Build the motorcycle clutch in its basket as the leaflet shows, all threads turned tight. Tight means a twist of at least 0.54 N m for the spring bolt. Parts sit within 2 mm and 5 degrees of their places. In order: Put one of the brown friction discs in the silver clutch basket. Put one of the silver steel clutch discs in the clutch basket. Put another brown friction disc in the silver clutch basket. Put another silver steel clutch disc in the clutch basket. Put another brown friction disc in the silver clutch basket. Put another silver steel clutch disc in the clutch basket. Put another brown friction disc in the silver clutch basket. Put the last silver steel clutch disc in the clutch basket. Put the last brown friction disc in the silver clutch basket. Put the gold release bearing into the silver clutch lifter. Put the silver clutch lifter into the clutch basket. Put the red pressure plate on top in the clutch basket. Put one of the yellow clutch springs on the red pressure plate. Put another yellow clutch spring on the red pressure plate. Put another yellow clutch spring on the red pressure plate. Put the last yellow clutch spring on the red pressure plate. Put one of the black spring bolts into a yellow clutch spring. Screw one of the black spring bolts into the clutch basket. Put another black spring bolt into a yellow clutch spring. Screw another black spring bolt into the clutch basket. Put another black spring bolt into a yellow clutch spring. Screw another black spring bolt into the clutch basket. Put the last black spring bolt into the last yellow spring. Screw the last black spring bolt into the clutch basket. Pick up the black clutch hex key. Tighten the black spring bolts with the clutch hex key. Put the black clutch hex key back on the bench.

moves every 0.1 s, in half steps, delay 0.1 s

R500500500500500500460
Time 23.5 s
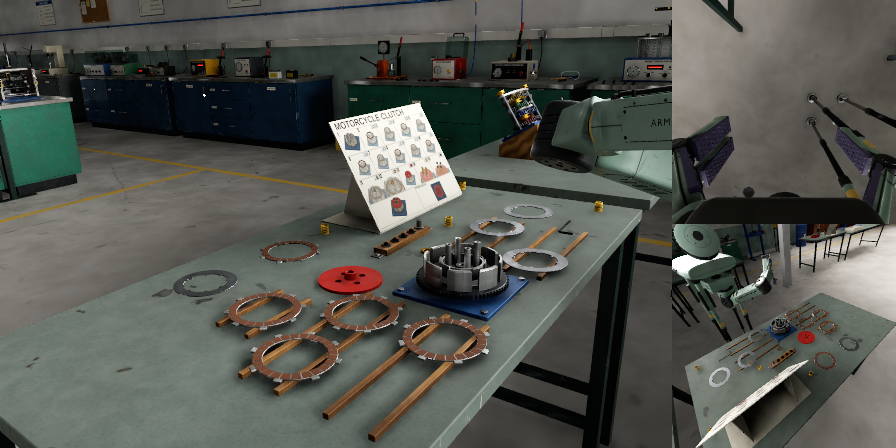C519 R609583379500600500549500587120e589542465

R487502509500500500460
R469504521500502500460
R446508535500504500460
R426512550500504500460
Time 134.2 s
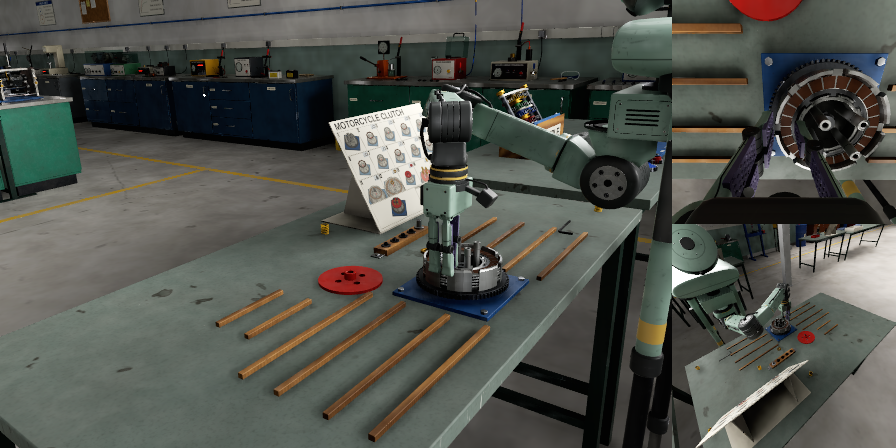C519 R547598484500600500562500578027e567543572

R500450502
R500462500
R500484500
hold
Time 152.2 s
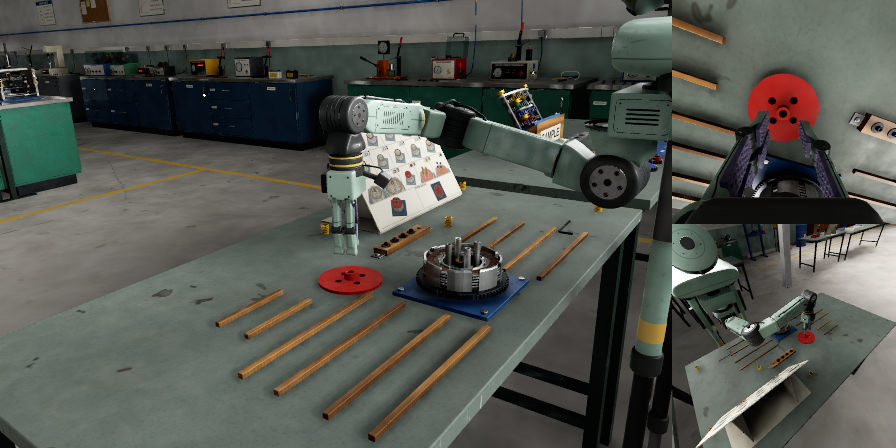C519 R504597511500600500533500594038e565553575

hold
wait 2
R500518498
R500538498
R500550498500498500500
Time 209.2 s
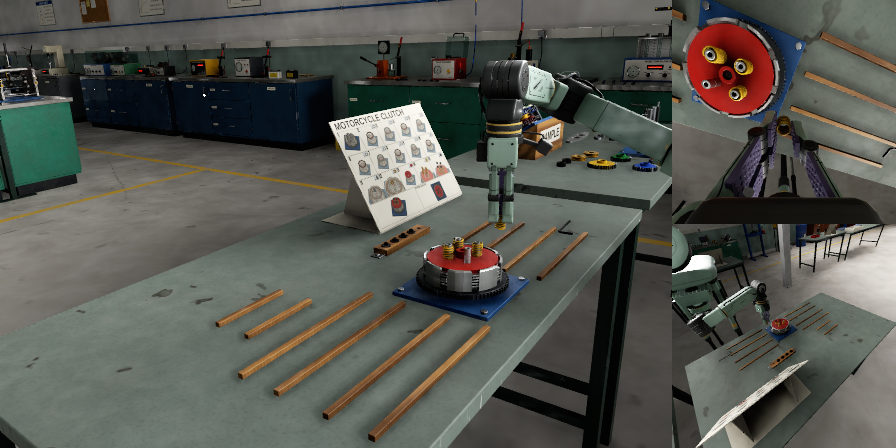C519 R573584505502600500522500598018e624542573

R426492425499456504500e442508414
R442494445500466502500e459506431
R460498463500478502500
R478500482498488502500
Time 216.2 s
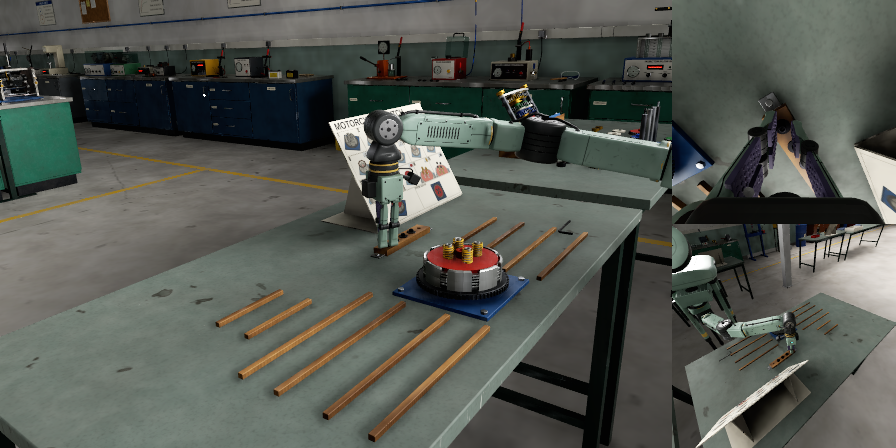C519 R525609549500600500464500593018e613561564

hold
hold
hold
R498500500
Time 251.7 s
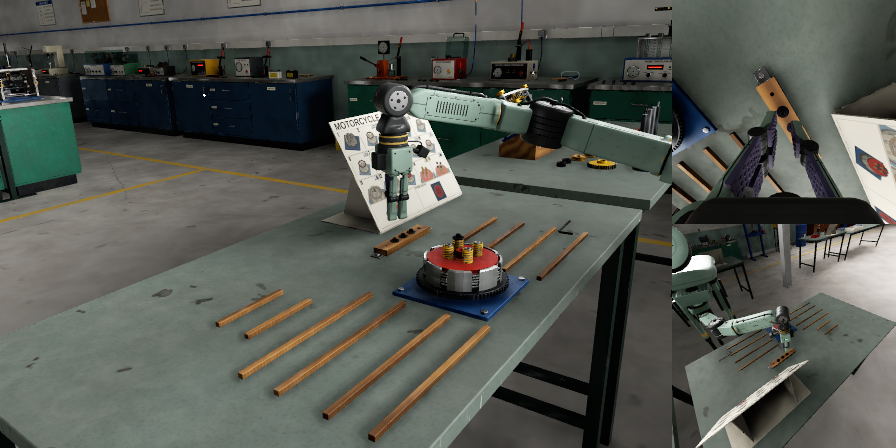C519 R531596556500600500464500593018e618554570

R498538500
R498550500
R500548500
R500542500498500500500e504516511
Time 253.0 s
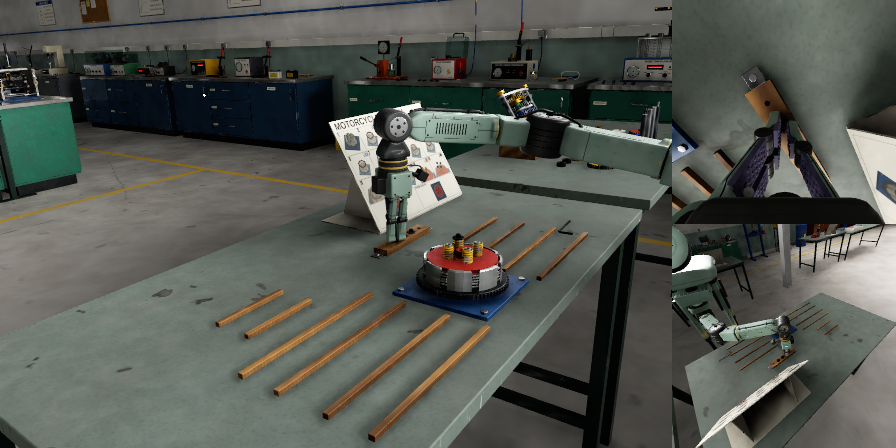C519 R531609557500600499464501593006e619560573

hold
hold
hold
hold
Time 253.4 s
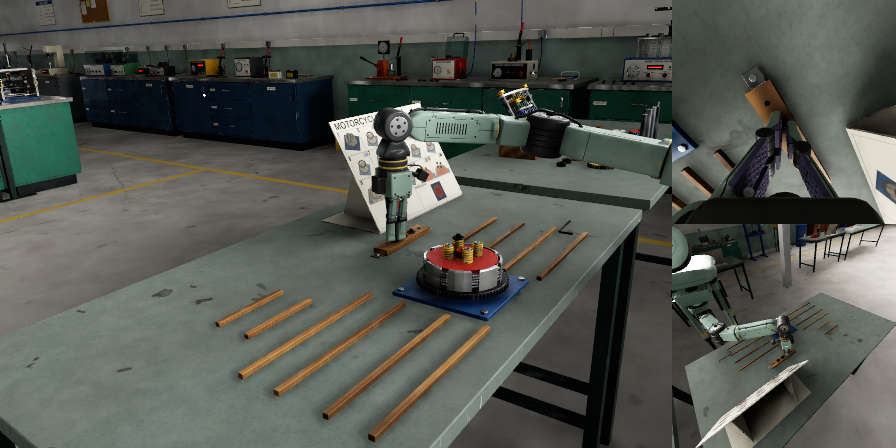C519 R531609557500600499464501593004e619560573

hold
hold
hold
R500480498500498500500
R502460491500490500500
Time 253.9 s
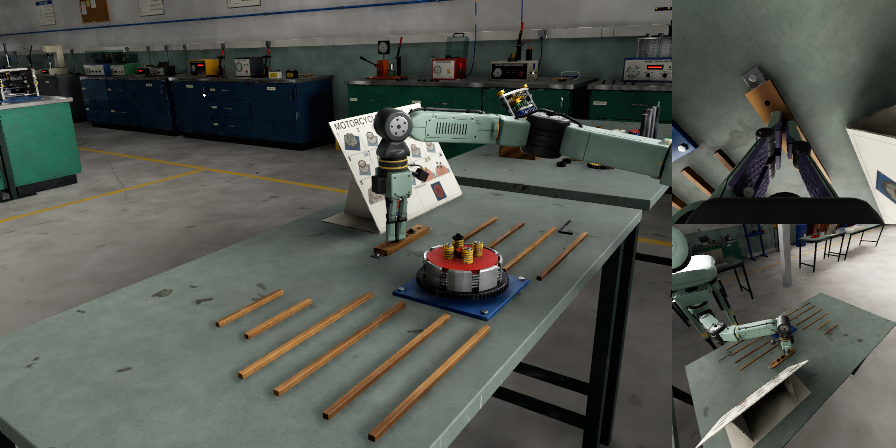C519 R531609557500600499464501593004e618560573

R510456469500462500500
R516466448500434500500e501482496
R518470437500420500500e501482494
R521470432500416500500e498486492
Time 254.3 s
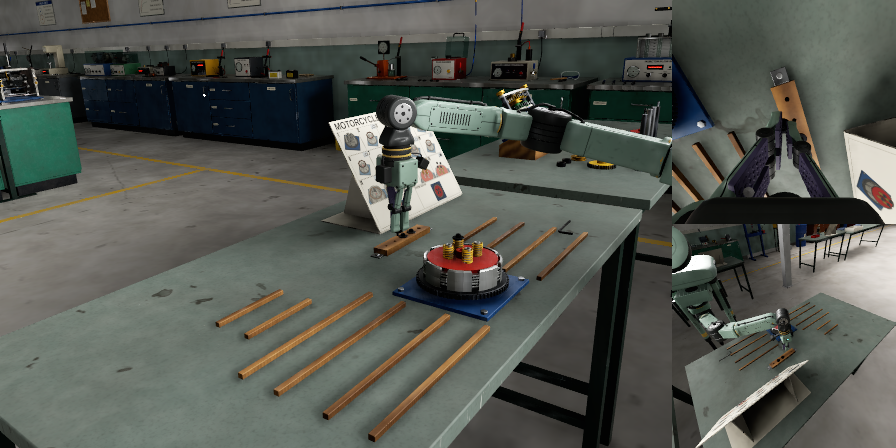C519 R532601550500600499440500580004e619556572

R521470432500416500500e498486490
R519470433500416500500
R519472435500416498500
R521472434500414498500
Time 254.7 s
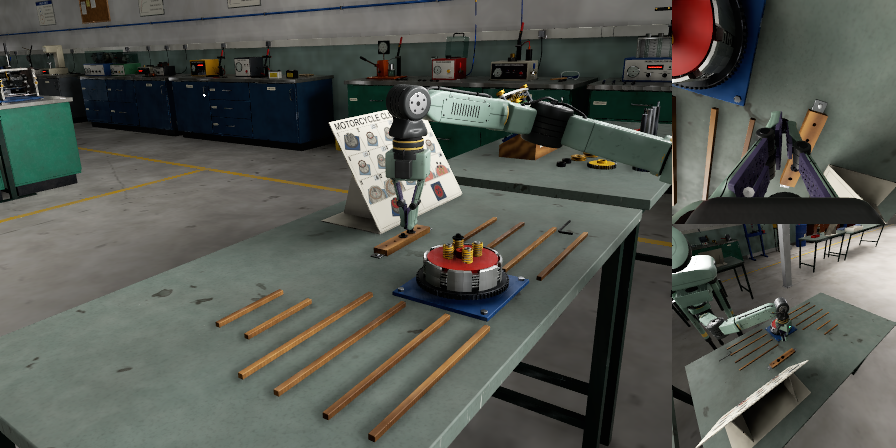C519 R537595536500600500404500529004e618553570

R520472437500418500500e492486481
R521472432500416500500e491484477
R519474435500418500500e489490476
R520476437500418498500e489494476
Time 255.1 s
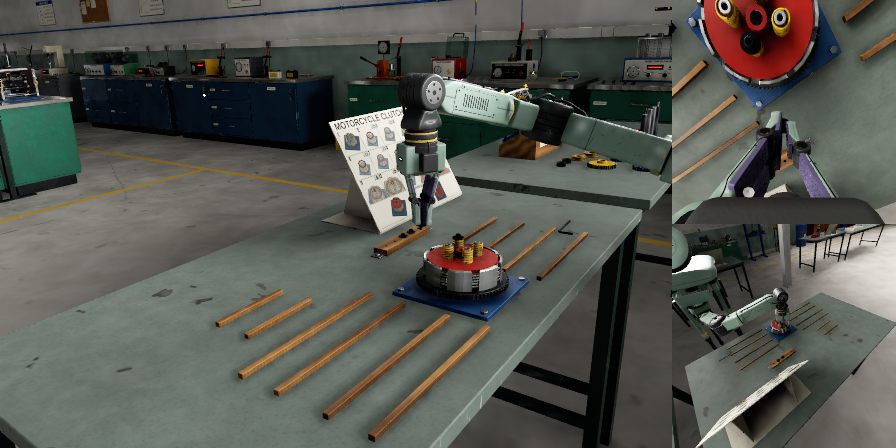C519 R542589521500600500406500465004e616551566

R519482435500416498500e486496472
R519490435500418500500e493488477
R519494435500416500500e495480475
R520494437500418500500e493486475
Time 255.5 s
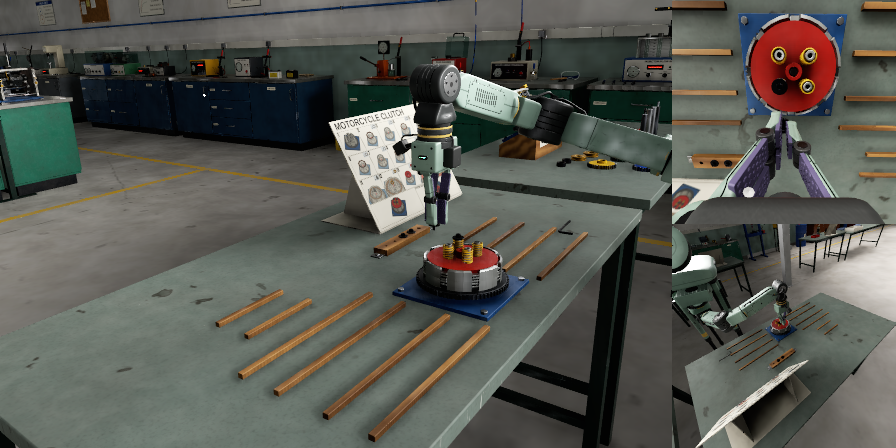C519 R546585505500600501452501412004e614548559

R516496446498432500500e489500478
R512498459498448498500e492502481
R508500478500472498500
R503500493500490500500
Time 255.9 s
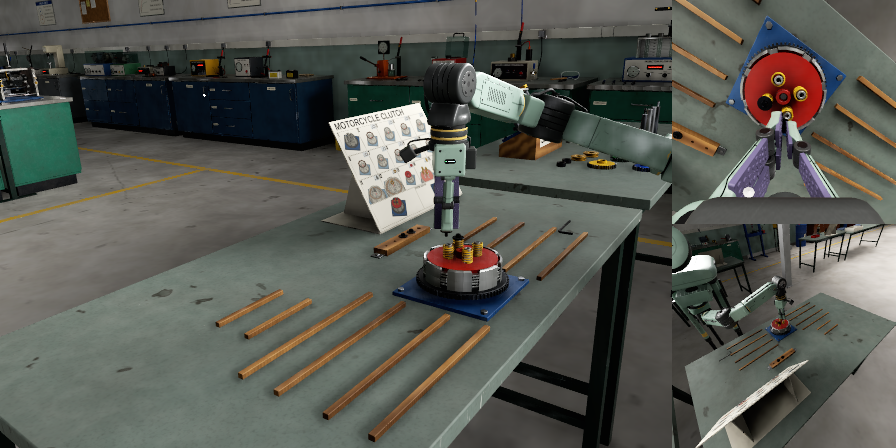C519 R549584496500600500493500400004e612548555

R500500500
hold
hold
hold
hold
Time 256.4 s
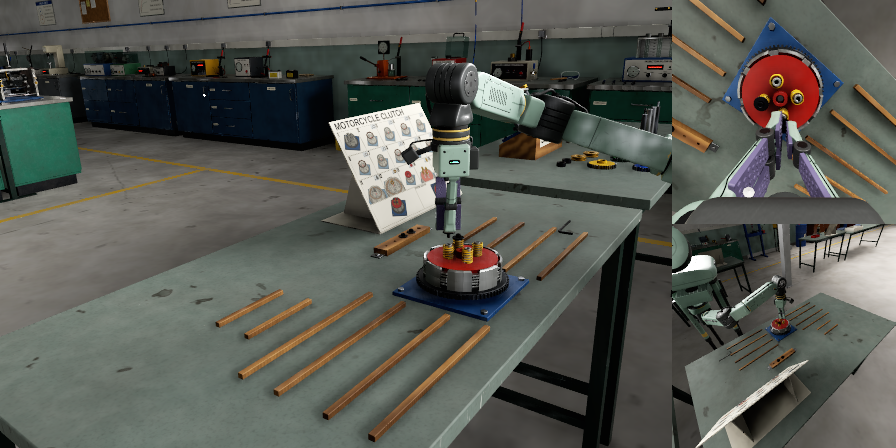C519 R550584494500600500498500400004e612548555

R500512502
R502522502498498500500
R502524500
R500518500
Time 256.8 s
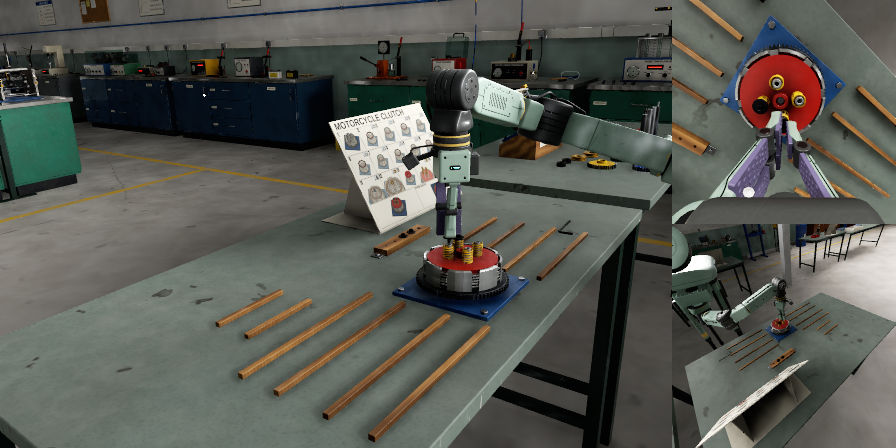C519 R550587495500600500498500400004e612550557

R500512498
hold
hold
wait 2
R500500498500546500500
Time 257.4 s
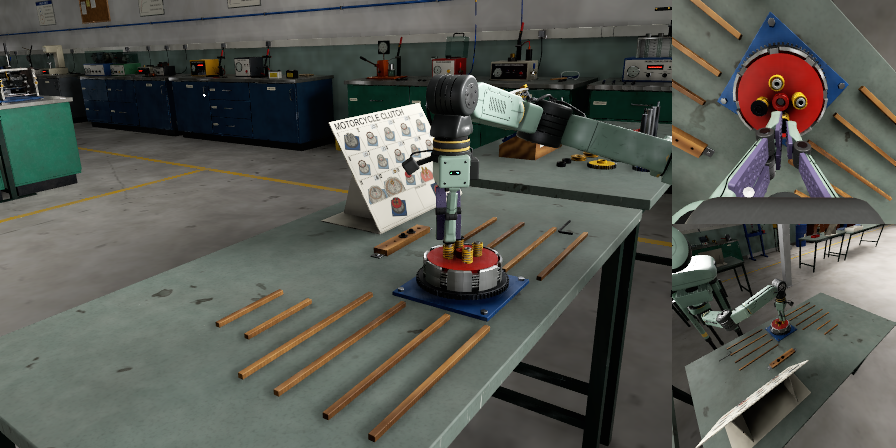C519 R550589495500600500498500400004e612551557

R498500498500594500500e504486499
R498500498498610500500
R498500500498610500500e504484501
R498500500500610500500
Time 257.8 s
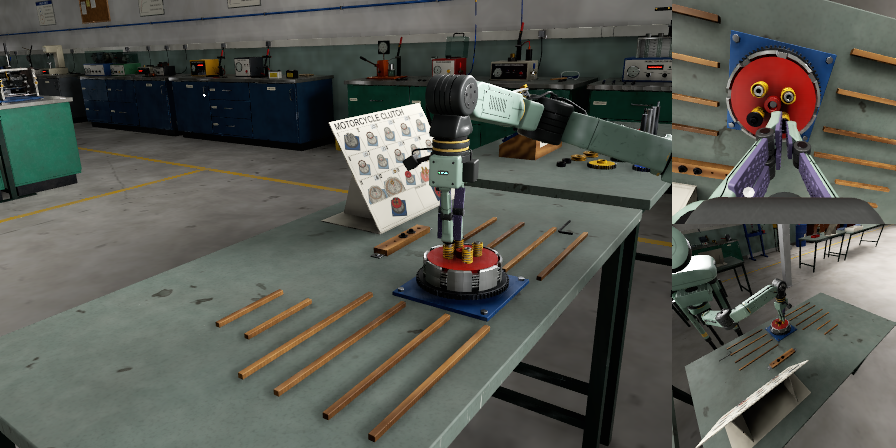C519 R550589495500600500446500416004e612549557

R498500500500612500500e506484499
R498500500500612500500
R498500500500608500500e506482499
R498500500500610500500
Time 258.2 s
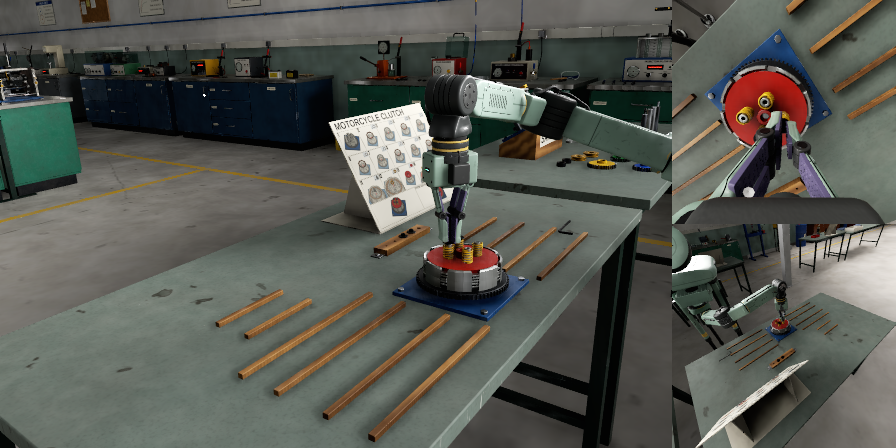C519 R550589495500600500401500483004e613546556

R498500502500612500500e508480500
R500500502500610502500
R500500502500612502500e510478500
R500500502500610500500
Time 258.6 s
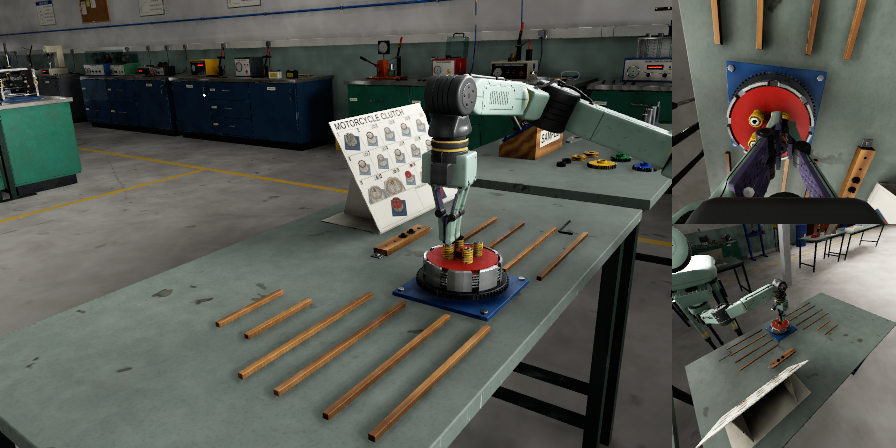C519 R550589495500600500428500570004e615540556

R500500502500612500500e502498502
R500500502500612500500
R500500500500610500500
R502500500500612500500e500500502
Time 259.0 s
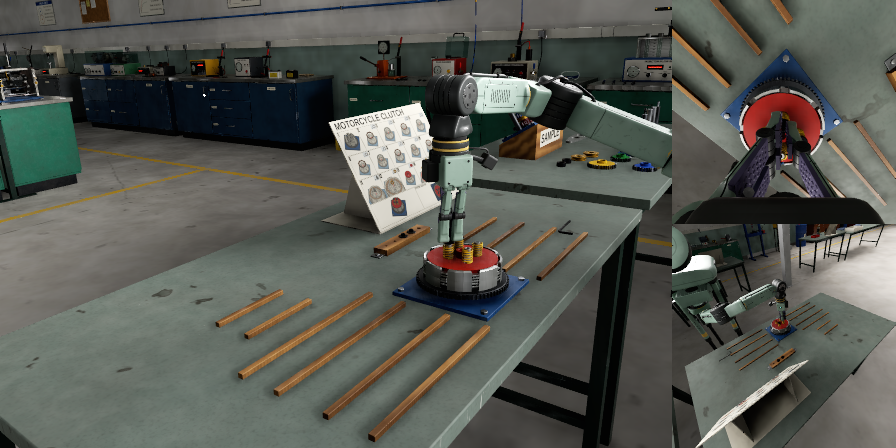C519 R550589496500600500493500600004e616540556

R502500500500610500500
R502500500500612500500
R502500500500610500500e498506502
R502500500500610500500
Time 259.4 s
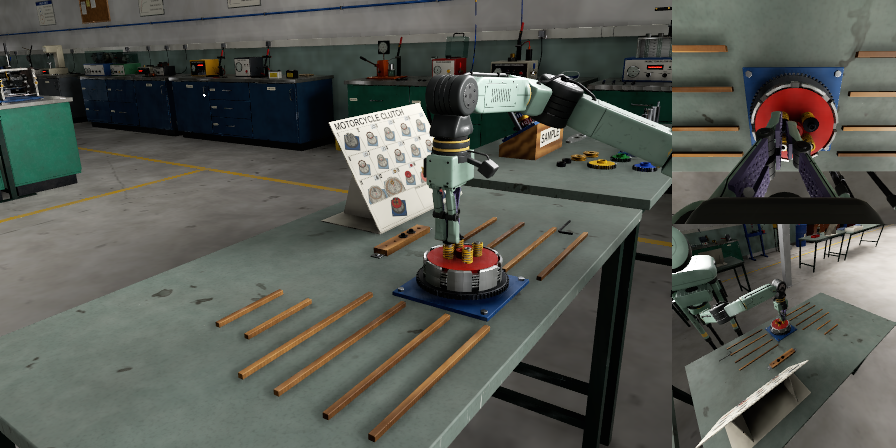C519 R550589496500600500570500571004e616539556

R502500498500612500500
R502500498500610500500e505480493
R502500498500604500512
R500500500500564500500
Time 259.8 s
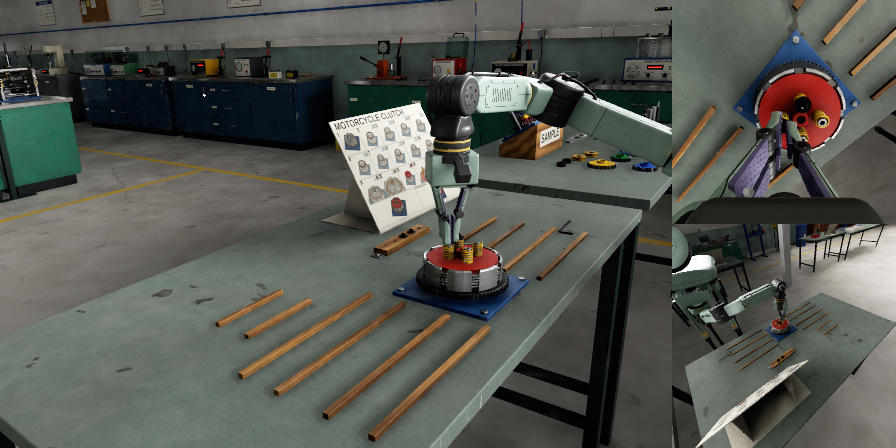C519 R550589495500600500600500496004e617538556

R500502500500524500500
hold
R500500500500492500500
R500496502500450500500e496504499
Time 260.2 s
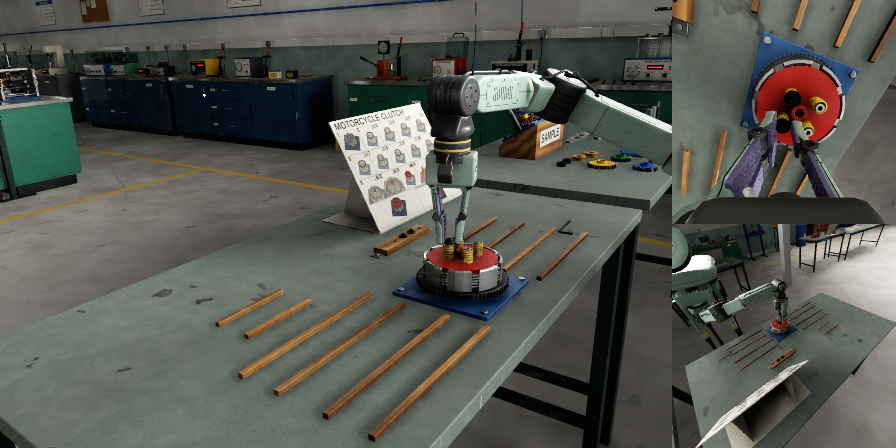C519 R551589495500600500595500468018e617537556

R500496502500406500500
R498496502500386500500e493518504
R498500502502384500500
R498500500500382500500e492520502
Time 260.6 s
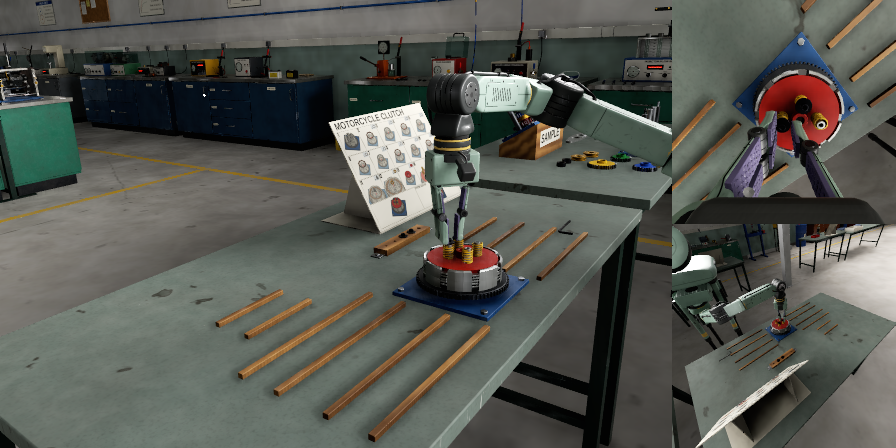C519 R550588496500600500593500536018e615541557

R498500500500380500500
R498500502500380500500e495518503
R498500500502382500500
R498500500500384500500e494516499
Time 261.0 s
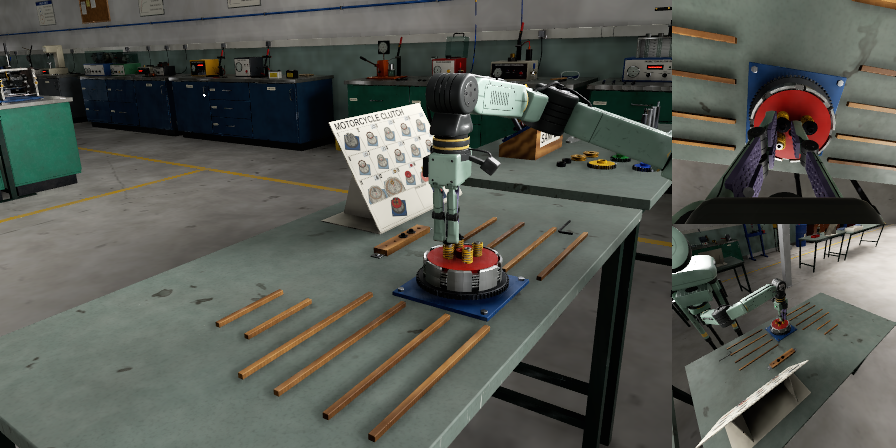C519 R550588496500600500530500596018e614545557

R498500498500382500500
R498502500500380500500e494516499
R498500498500382500500
R500500498500382500500e496512499
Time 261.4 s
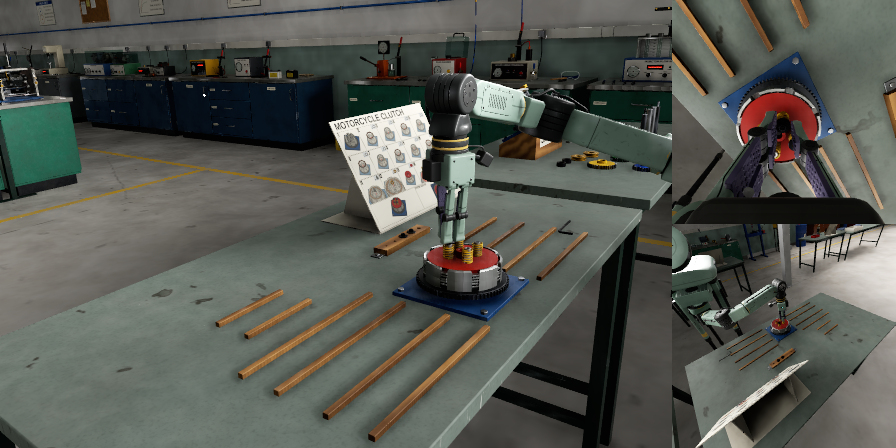C519 R550588496500600500445500583018e612549557

R500500498500380502500
R499500496500382502500e495512497
R499502496500382500500
R500500498500382500500e497500496
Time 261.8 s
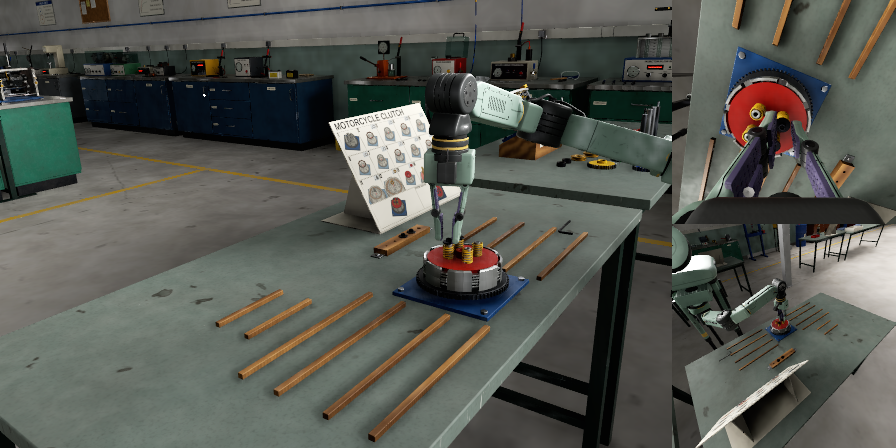C519 R549588495499600500402499520018e612551557

R502500498500382500500e504484499
R502498498500382500500
R502500500500382500500e498506500
R502502500500380500500
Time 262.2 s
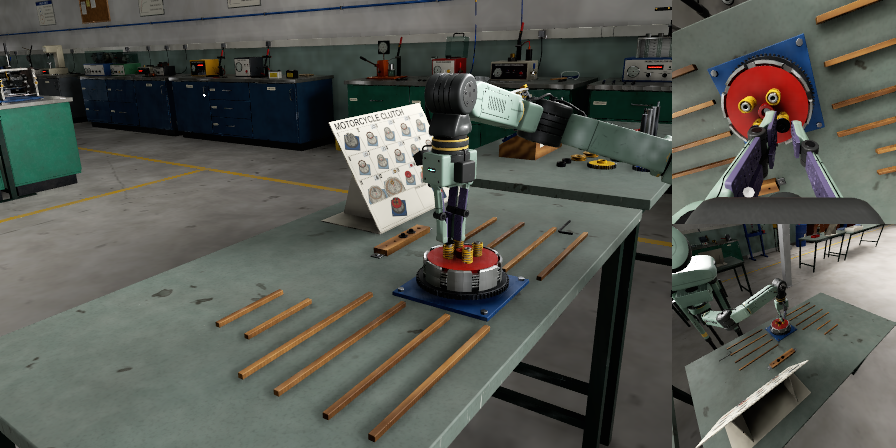C519 R550588495500600500423500436018e612551556

R502500500500382502500e505490503
R502502500500384500500e507484503
R502502502500388500500
R502502500500432500500
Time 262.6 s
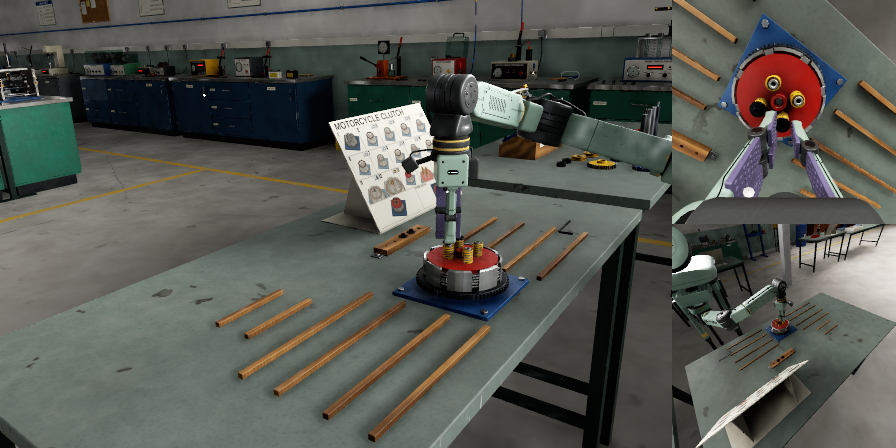C519 R550588495500600500503500400018e612550556

R500502500500476500489
hold
hold
R500500500500500500500
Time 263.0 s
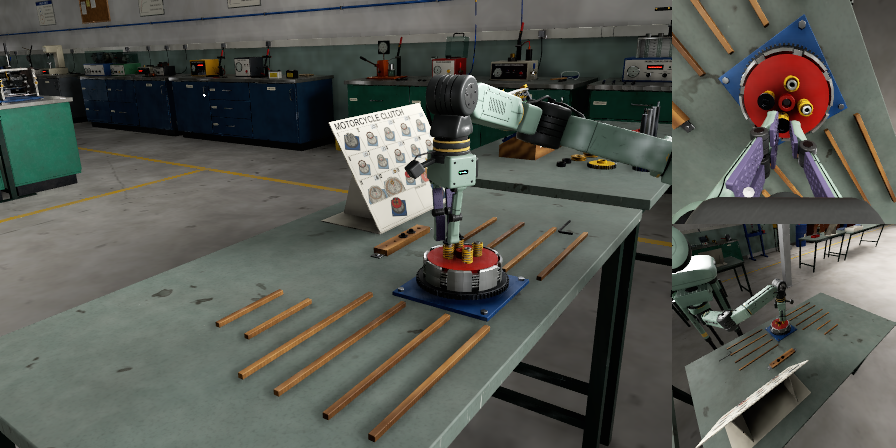C519 R550589495500600500533500406007e612551557

R502500498500508500500
R500500498500550500500e504488499
R500500498500594500500
R498500498500614500500e504486499
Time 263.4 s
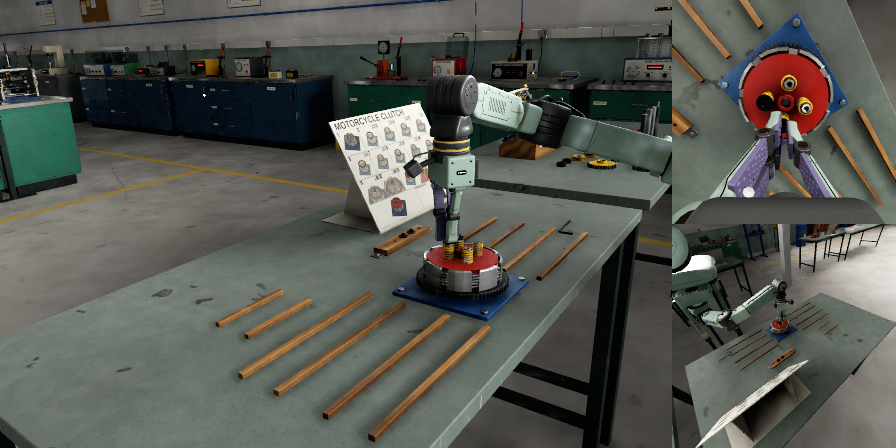C519 R550589495500600500517500402005e612550557

R498500498500618500500
R498500498500620500500e506482499
R498500500500620500500
R498500500500620500500e506482499
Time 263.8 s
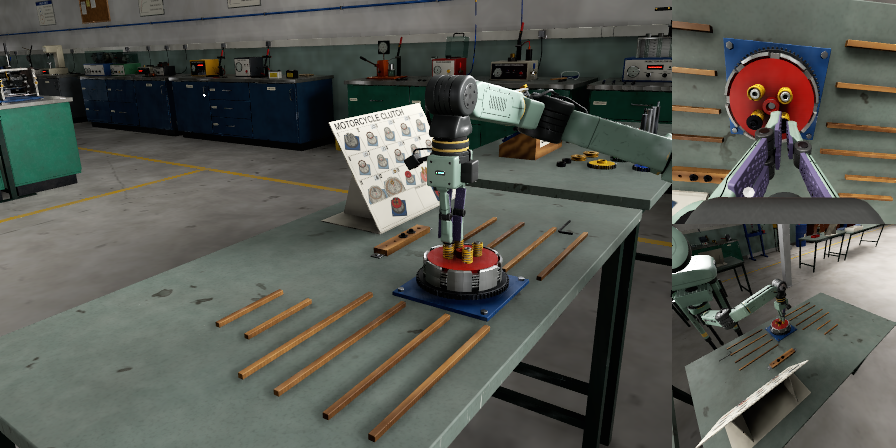C519 R550589495500600500436500423005e613547556

R498500500500616502500
R498500500500620502500e508480500
R498500502498618500500
R498500502498618500500e508478498
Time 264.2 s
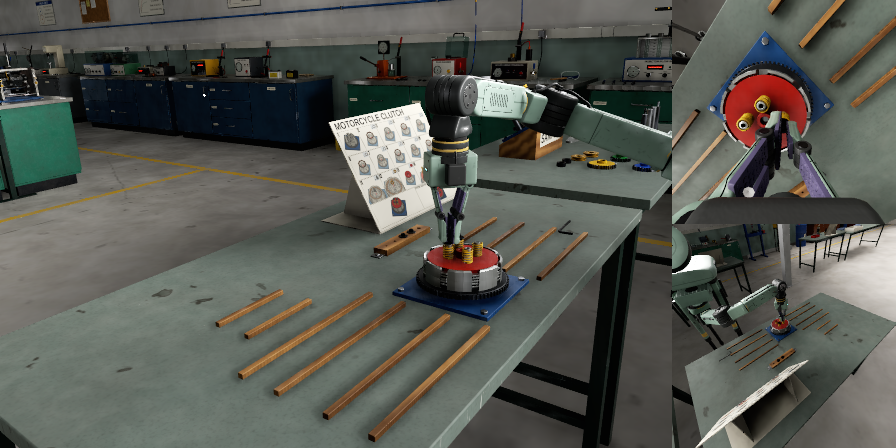C519 R550589495500600500400500503005e614543556

R498500502500618500500
R500500502500620500500
R500500502500620500500e502498502
R500500502500620500500
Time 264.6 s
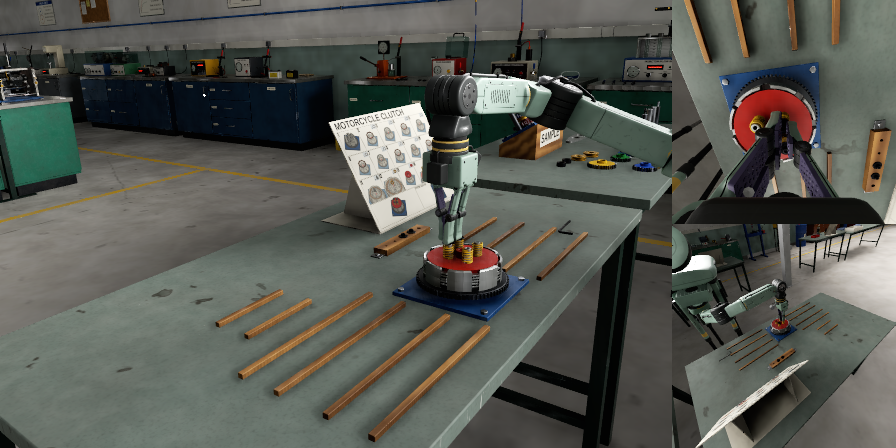C519 R550589496500600500439500579005e616540556

R500500502500620500500
R502500502500620500500e500500502
R502500500500618500500
R502500500500618500500e496506501
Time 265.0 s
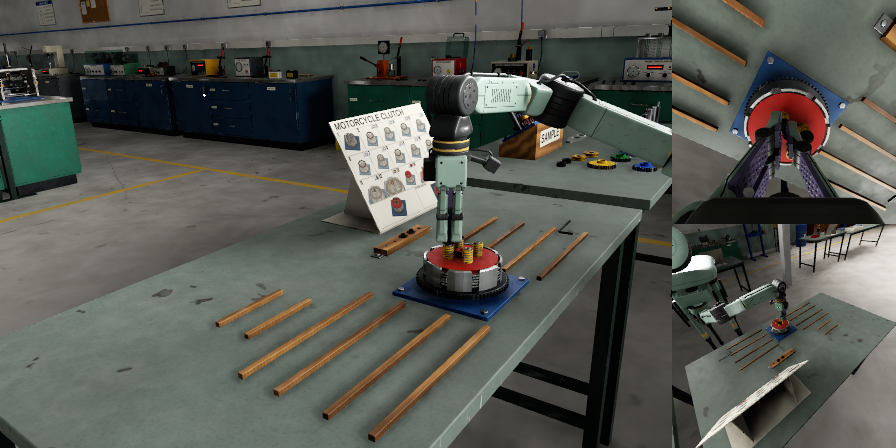C519 R550589496500600500525500597005e616540557

R502500500500618500500
R502500500500616500500
R502500500500620500500e498500498
R502500498500618500500
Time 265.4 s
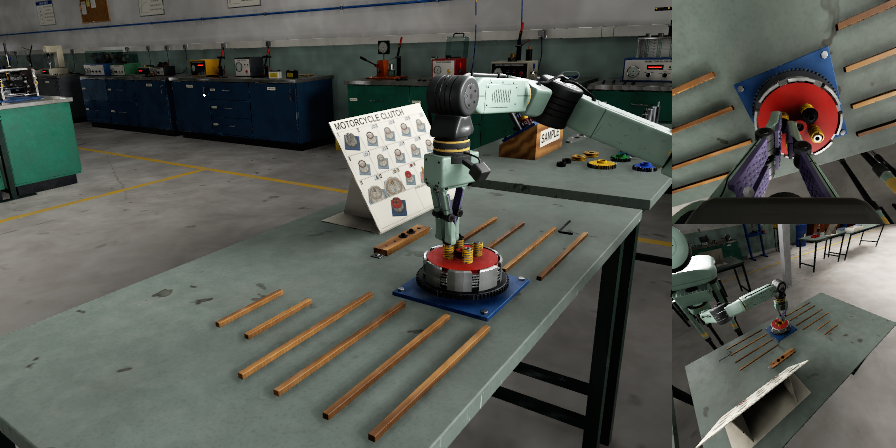C519 R550589495500600500591500541005e616539557

R502500498500610500500
R502500498500566500500
R502500500500526500500
hold
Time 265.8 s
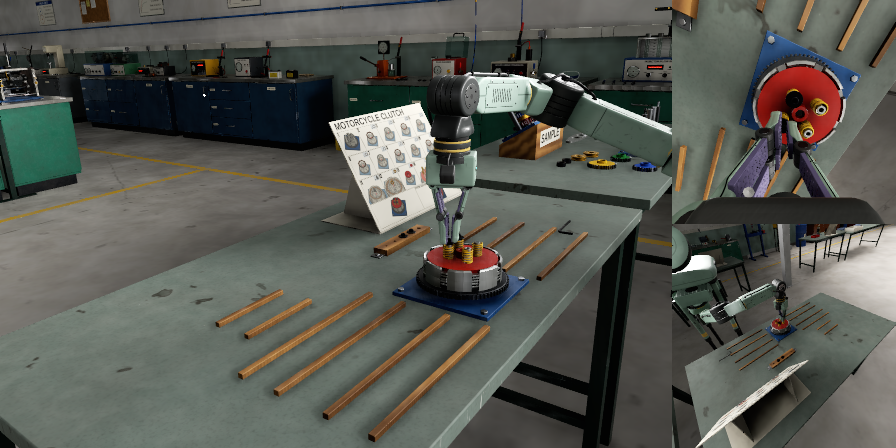C519 R550589495500600500595500468005e616539556

hold
R502500500500498498512
hold
hold
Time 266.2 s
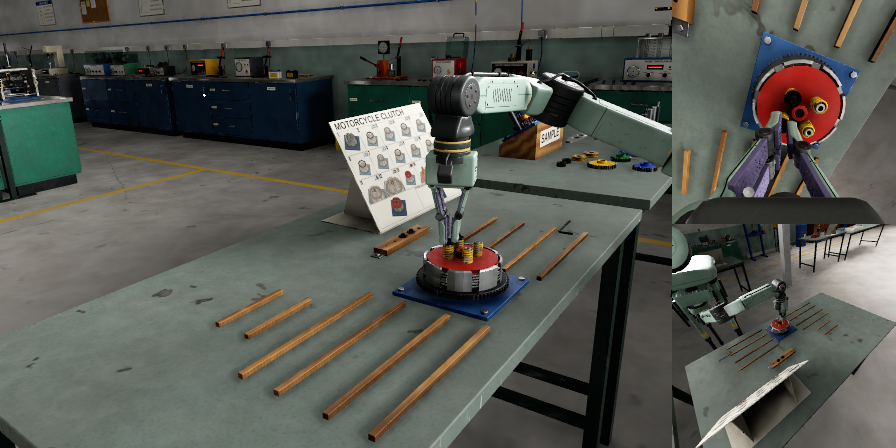C519 R551589495500600500595500467007e616539556

R500500500
hold
hold
R500500500500492500500
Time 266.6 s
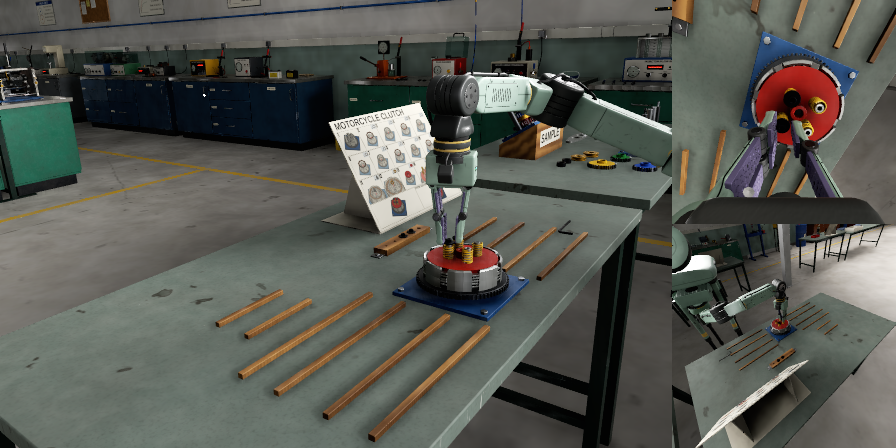C519 R551589495500600500595499468018e616539556

R500498502500450500500e498504500
R498496502500406500500
R498498502500388500500e495518503
R498500502500382500500
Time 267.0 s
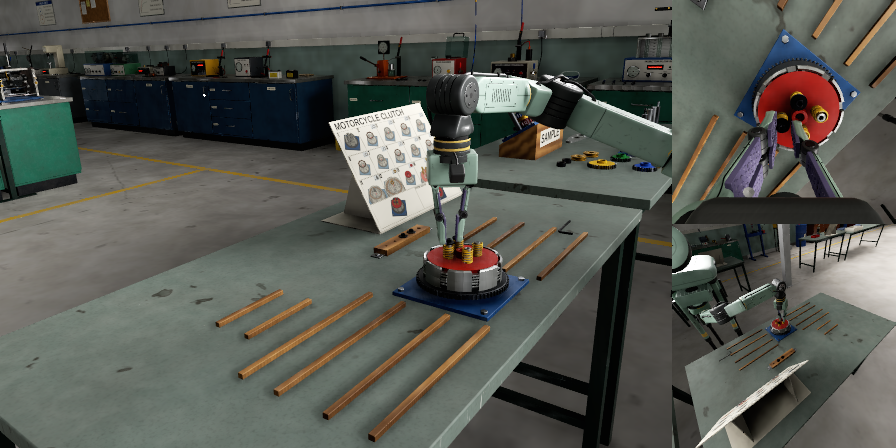C519 R551588495500600500600500503018e615540557

R498500502500382500500e495518503
R498500502500380500500
R498500500500380500500e494516501
R498502500500380500500
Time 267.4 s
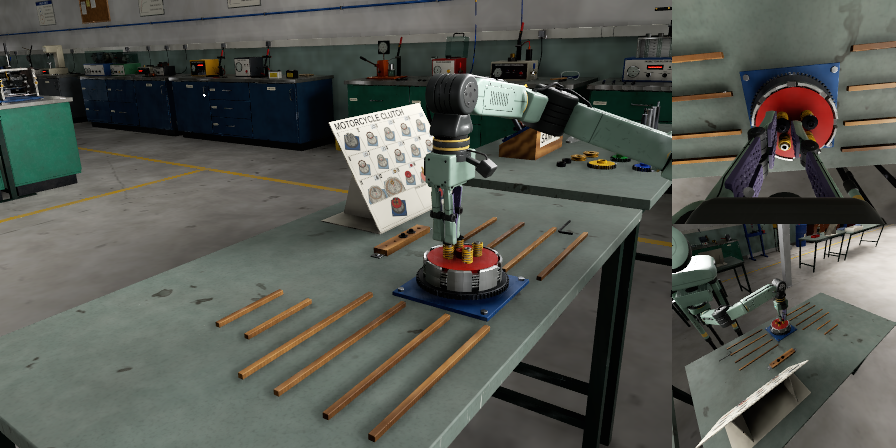C519 R550588496500600500560500580018e614545557

R498500500500382500500e494516499
R498500498500382500500
R498500498500382500500e495512497
R498502498500384502500
